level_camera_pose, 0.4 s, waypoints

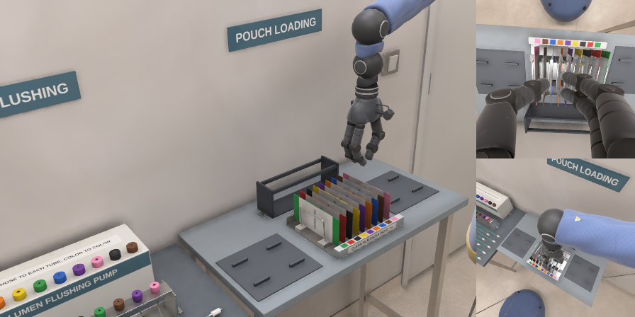R 317 622 1250, 1 100 -1, -82 0 -57, 19, tips 0 -21 177, 15 20 178, -15 20 178. Base. Camera 859, -3 44 90, 100 6 0
R579656563501600499418500443019t500500500i500500500m500500500 B500500500

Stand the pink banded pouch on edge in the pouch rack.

done
